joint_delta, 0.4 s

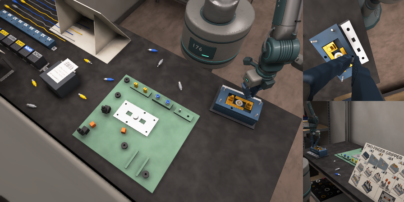R joints -38 26 120 6 35 -17, 382 293 98, -4 5 -100, -76 65 6, 6. Torso joints 220. Base. Camera 948 195 810, -41 -27 -87, -53 85 -1

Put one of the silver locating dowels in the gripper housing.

R499504500502495500494 B500500500
